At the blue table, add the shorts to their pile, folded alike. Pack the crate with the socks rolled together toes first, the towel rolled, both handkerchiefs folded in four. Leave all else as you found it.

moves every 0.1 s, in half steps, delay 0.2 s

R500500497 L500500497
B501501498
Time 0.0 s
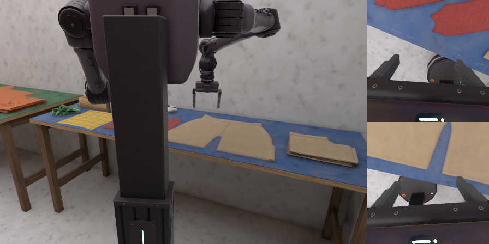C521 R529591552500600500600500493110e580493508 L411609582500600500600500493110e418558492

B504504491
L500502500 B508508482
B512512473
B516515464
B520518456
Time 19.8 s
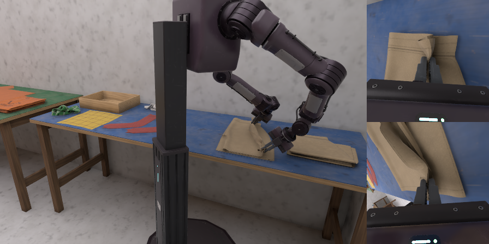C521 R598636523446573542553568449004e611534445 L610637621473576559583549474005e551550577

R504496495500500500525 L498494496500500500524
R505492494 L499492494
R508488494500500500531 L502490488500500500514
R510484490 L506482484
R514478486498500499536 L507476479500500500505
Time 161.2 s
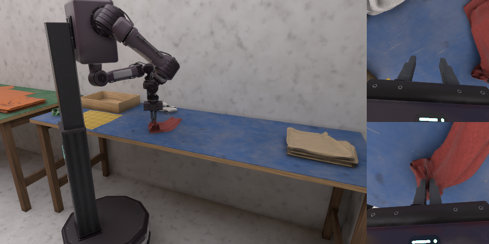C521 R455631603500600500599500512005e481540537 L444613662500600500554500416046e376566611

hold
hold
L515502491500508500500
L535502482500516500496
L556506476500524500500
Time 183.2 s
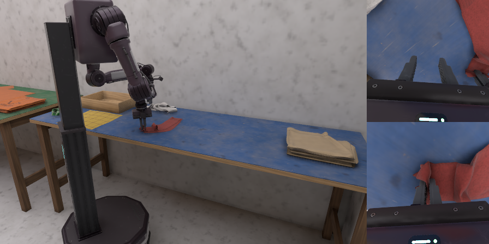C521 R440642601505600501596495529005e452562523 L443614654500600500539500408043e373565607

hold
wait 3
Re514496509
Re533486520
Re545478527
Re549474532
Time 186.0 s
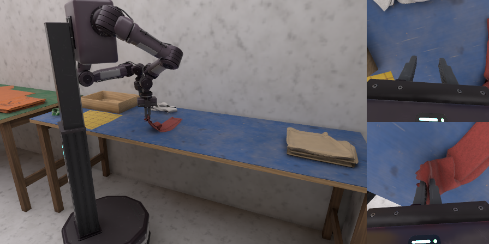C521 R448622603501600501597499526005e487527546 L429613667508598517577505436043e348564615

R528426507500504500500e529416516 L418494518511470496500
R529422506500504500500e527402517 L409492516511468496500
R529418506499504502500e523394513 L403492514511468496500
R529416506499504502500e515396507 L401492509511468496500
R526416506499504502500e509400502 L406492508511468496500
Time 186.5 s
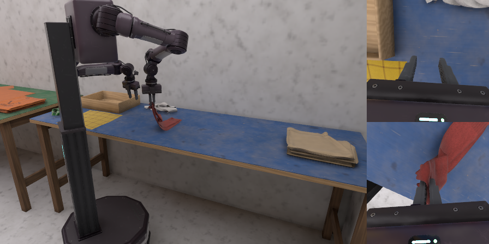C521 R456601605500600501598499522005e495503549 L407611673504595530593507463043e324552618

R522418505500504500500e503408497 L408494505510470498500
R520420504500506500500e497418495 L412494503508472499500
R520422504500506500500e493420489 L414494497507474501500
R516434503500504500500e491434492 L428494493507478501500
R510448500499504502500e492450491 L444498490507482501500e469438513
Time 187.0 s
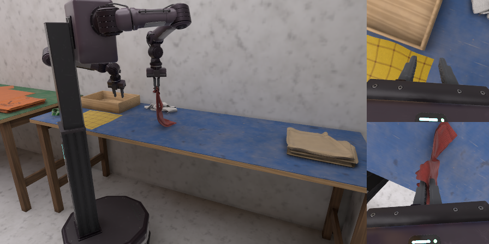C521 R462578607500600500598500517005e495478548 L382609675497592538599507492043e303530621

R508456499 L454498490504486501500e486474457
R508454499500502500500 L451498488504484501500e508510390
R511440499500504500500e487446487 L434494482509480502500e530520351
R511434499500506500500e483440486 L424496476507478504500e548514345
R508444499e486458486 L434498479506482502500e551502376
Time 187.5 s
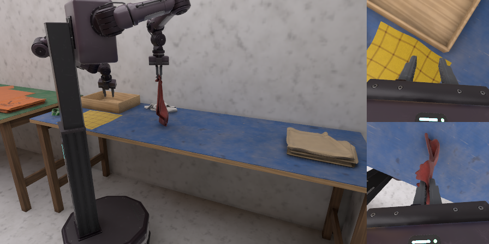C521 R465563608500600500599500515005e493466544 L367608672490590541599507510043e303525600

R504462501500502500500e488468490 L455500486506488502500e542500418
R502484501 L478500495503494503500e522500464
L494502498e506502492
R500502500
hold
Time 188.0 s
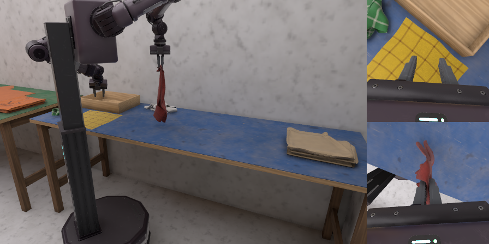C521 R467552608500600500599500512005e490458542 L354607668483588544597508522043e312526581

R498500499
hold
hold
hold
hold
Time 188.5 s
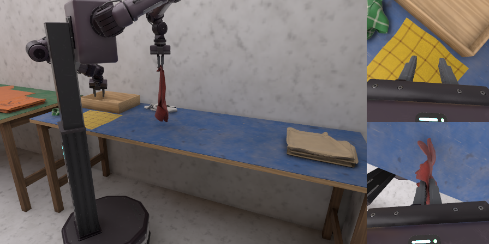C521 R467552608500600500599500512005e490459542 L354607668483588543597508522043e312526581

hold
hold
hold
hold
hold
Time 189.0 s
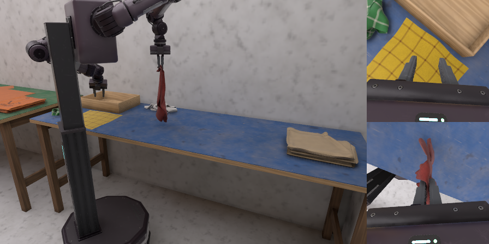C521 R467552608500600500599500512005e490459542 L354607668483588543597508522043e312526581

hold
hold
hold
hold
hold
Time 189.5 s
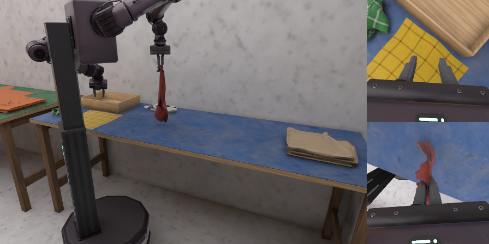C521 R467552608500600500599500512005e490459542 L354607668483588543597508522043e312526581

hold
hold
hold
hold
hold
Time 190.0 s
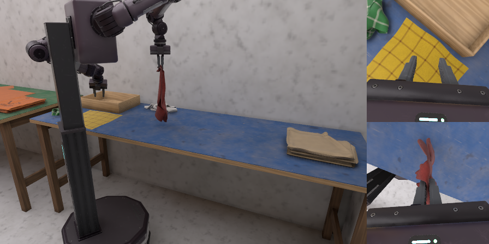C521 R467552608500600500599500512005e490459542 L354607668483588543597508522043e312526581

hold
hold
hold
hold
hold
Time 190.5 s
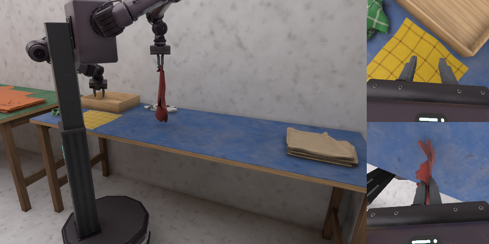C521 R467552608500600500599500512005e490459542 L354607668483588543597508522043e312526581

hold
R497500497500502500500
R493500496500506500500
R485502496500510500500
R477502494500516500500
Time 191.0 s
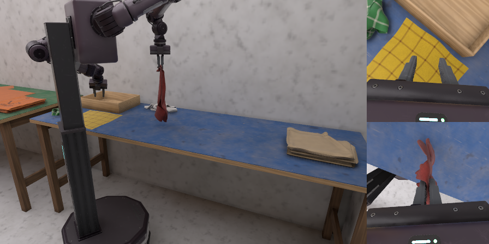C521 R467552608500600500599500510005e490459542 L354607668483588543597508522043e312526581

R471502491500520500500
R469502490500522500500
R469502490500522500500
R472500490500522500500
R475500490500520500500e497496503
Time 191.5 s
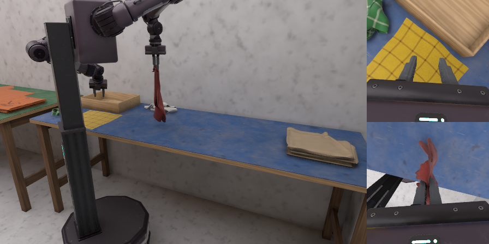C521 R460552606500600500600500492005e491460543 L354607668483588543597508522043e312526581

R476502491500520500500e492486504
R479502491500522500500e490480502
R480502489500522500500e494488501
R482502488500522500500e498496499
R485500487500522500500
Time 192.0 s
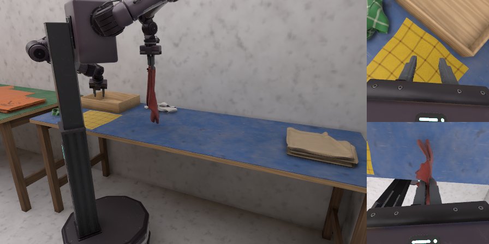C521 R454552604500600500596500472005e489457544 L354607668483588543597508522043e312526581

R487500487500522500500
R489504485499518502500
R489508485502516501500
R490514484500514500500
R491520485500512500500
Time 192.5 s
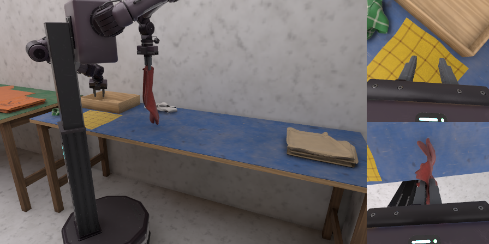C521 R450552601500600500589500455005e490459543 L354607668483588543597508522043e312526581

R495524491500510500500
R499524494500506500500
R511528496500504500500
R524532496
R534536494
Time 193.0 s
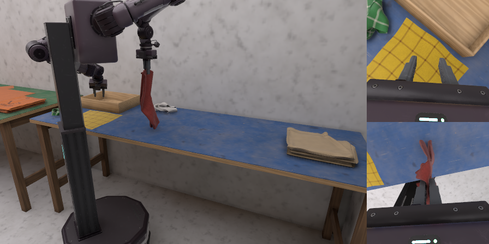C521 R450558599500600500585500448005e492462544 L354607668483588543597508522043e312526581

R541538495
R545540496
R546542494
R544542494
R541540495500498500500
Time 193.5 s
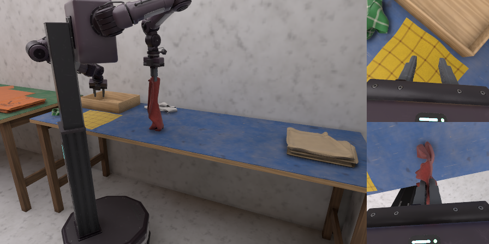C521 R462569598500600500585500448005e495469540 L354607668483588543597508522043e312526581

R539540493501496498500
R536540494501496498500
R537540496500494500500
R535540495500494500500
R535542495501494498500
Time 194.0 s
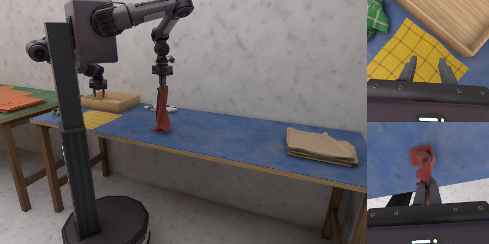C521 R473580597500600500587500451005e498475537 L354607668483588543597508522043e312526581

R536542494500494500500
R536542494500494500500
R535542495500494500500
R537542496501494498500
R536542494501494498500
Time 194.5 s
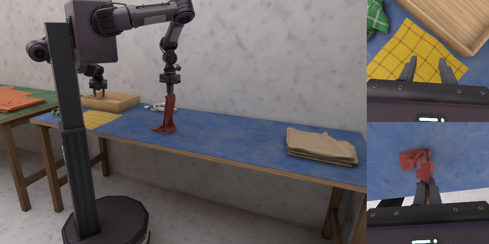C521 R483591596499600500590500457005e499481536 L354607668483588543597508522043e312526581

R529534496e500510503
R519526495500498500500
R508512499
R501504498
hold
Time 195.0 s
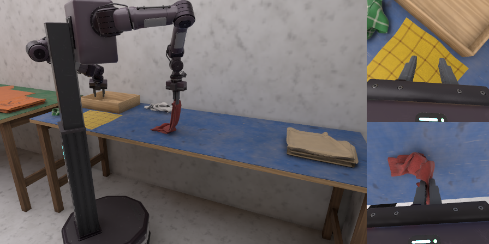C521 R490599595500600500592500460005e499484537 L354607668483588543597508522043e312526581

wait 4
R490486497
R480470496500502500500
R472454493500506500500
R464442491500508500500
R462438489500508500500
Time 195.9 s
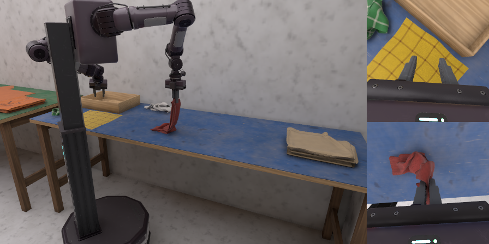C521 R488595594500600500591500459005e499481535 L354607668483588543597508522043e312526581

R466440488500508500500e494462485
R469444487499508502500
R470448486499508502500
R474452484500506500500
R480456481500506500500
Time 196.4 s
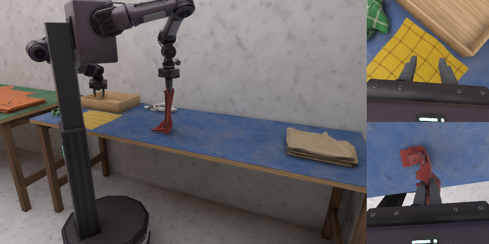C521 R479578591500600500588500452005e498472529 L354607668483588543597508522043e312526581

R482460480500508500500
R481462479
R484464479497506500500
R484464479497506500500e492476481
R484466479500506500500e492476475
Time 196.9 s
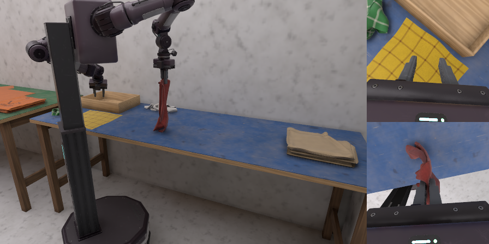C521 R473566586500600501585500448005e497467523 L354607668483588543597508522043e312526581

R485468477500506500500
R487472479500506500500
R487474479500506500500
R488476477500506500500
R486480476499506502500
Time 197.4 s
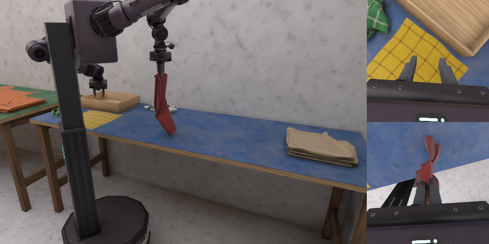C521 R470557581500600500582500443005e495462516 L354607668483588544597508522043e312526581

R490484481
R493490486500504500500
R495498493
hold
hold
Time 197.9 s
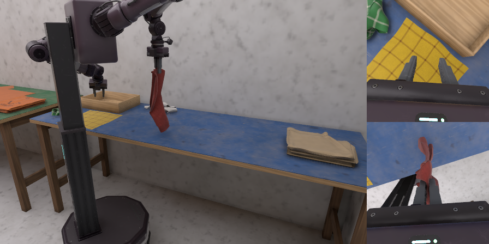C521 R467552576500600500580500439005e494461511 L354607668483588544597508522043e312526581

hold
hold
hold
hold
hold
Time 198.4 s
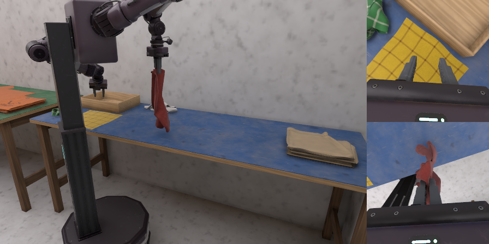C521 R467552576500600500580500439005e494461511 L354607668483588544597508522043e312526581

hold
hold
hold
hold
hold
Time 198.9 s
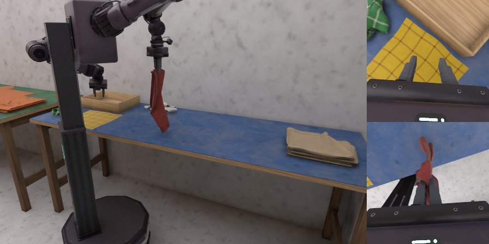C521 R467552576500600500580500439005e494461511 L354607668483588544597508522043e312526581

hold
hold
hold
hold
hold
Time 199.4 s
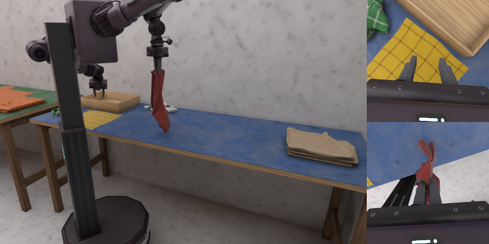C521 R467552576500600500580500439005e494461511 L354607668483588544597508522043e312526581

hold
hold
hold
hold
hold
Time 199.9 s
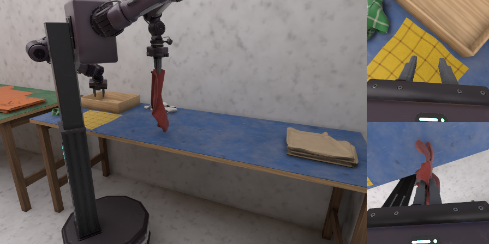C521 R467552576500600500580500439005e494461511 L354607668483588544597508522043e312526581

hold
R500504500
R502510501
R505516504
R508522506
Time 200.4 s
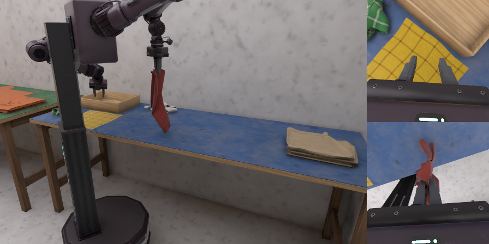C521 R467552576500600500580500439005e494461511 L354607668483588544597508522043e312526581

R511524509
R512524510
R511526512e503504515
R513528513
R514528514
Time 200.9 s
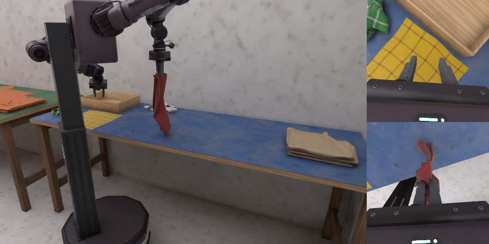C521 R470558578500600500580500439005e496464515 L354607668483588544597508522043e312526581

R516528516
R519530515
R520530517
R520530519
R520532519
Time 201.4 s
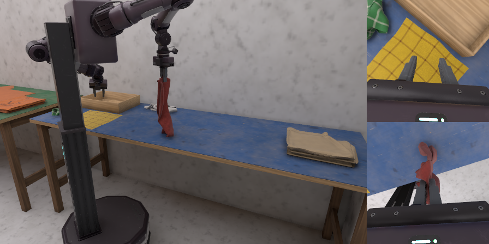C521 R475566583500600500579500439005e498468520 L354607668483588544597508522043e312526581

R525534520
R525536523
R525536523
R528536523e501512527
R530538527
